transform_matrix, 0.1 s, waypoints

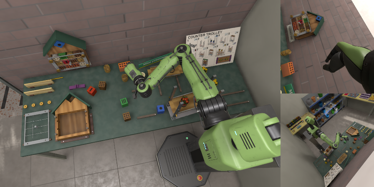R 353 -567 382, -24 -71 -66, 60 -64 47, 3, tips 15 34 125, 16 60 125, 6 44 74, -10 40 66. Base. Camera 431 18 1381, -8 -38 -92, -97 22 -1
matrix: 0.761 0.603 -0.239 0.353 0.287 -0.644 -0.709 -0.567 -0.582 0.471 -0.663 0.382; gripper: 0.003; thumb: 0.015 0.034 0.125; index: 0.016 0.060 0.125; middle: 0.006 0.044 0.074; ring: -0.010 0.040 0.066
base: 0.000 0.000 0.000

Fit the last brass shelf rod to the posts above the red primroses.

matrix: 0.758 0.607 -0.238 0.354 0.288 -0.639 -0.714 -0.567 -0.585 0.473 -0.659 0.382; gripper: 0.004; thumb: 0.015 0.033 0.125; index: 0.015 0.061 0.125
base: 0.113 -0.001 -0.020
